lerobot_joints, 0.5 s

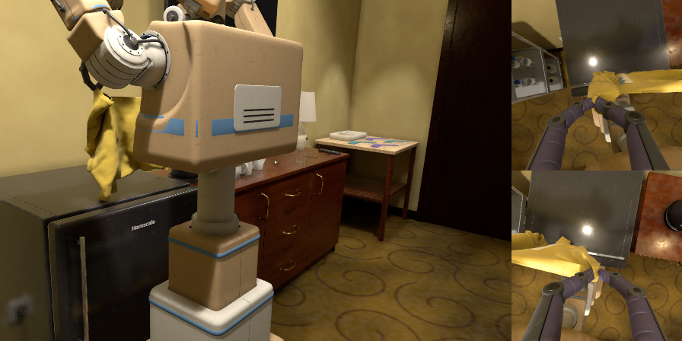R joints 143 14 -100 118 -70 31 -80, 329 -106 1174, 26 3 -97, 12 -99 0, 0, tips 0 -8 144, 0 7 144. L joints 147 17 -101 117 -71 36 -83, 328 125 1199, 26 -3 -97, -11 -99 0, 0, tips 0 4 145, 0 -10 147. Torso joints 549. Base. Camera -647 776 1232, 55 -81 -22, -82 -57 5
{"right_j1.pos": 142.9, "right_j2.pos": 13.8, "right_j3.pos": -99.7, "right_j4.pos": 117.9, "right_j5.pos": -69.7, "right_j6.pos": 31.0, "right_j7.pos": -79.7, "right_grip.pos": 0, "right_thumb_x.pos": 0.0, "right_thumb_y.pos": -8.2, "right_thumb_z.pos": 144.2, "right_index_x.pos": 0.0, "right_index_y.pos": 6.7, "right_index_z.pos": 144.4, "left_j1.pos": 147.2, "left_j2.pos": 16.9, "left_j3.pos": -100.7, "left_j4.pos": 116.9, "left_j5.pos": -70.7, "left_j6.pos": 35.7, "left_j7.pos": -83.3, "left_grip.pos": 0, "left_thumb_x.pos": 0.0, "left_thumb_y.pos": 4.0, "left_thumb_z.pos": 145.5, "left_index_x.pos": 0.0, "left_index_y.pos": -9.7, "left_index_z.pos": 147.0, "t1.pos": 548.6, "forward.pos": 0.0, "left.pos": 0.0, "turn_left.pos": 0.0}

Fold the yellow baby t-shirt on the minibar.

{"right_j1.pos": 145.2, "right_j2.pos": 14.1, "right_j3.pos": -93.4, "right_j4.pos": 121.6, "right_j5.pos": -70.7, "right_j6.pos": 39.6, "right_j7.pos": -71.2, "right_grip.pos": 0, "right_thumb_x.pos": 0.0, "right_thumb_y.pos": 16.7, "right_thumb_z.pos": 129.0, "right_index_x.pos": 0.0, "right_index_y.pos": -28.1, "right_index_z.pos": 119.7, "left_j1.pos": 150.0, "left_j2.pos": 17.4, "left_j3.pos": -95.2, "left_j4.pos": 119.1, "left_j5.pos": -72.1, "left_j6.pos": 45.1, "left_j7.pos": -78.1, "left_grip.pos": 0, "left_thumb_x.pos": 0.0, "left_thumb_y.pos": -15.9, "left_thumb_z.pos": 134.0, "left_index_x.pos": 0.0, "left_index_y.pos": 22.3, "left_index_z.pos": 128.0, "t1.pos": 548.6, "forward.pos": 0.0, "left.pos": 0.0, "turn_left.pos": 0.0}
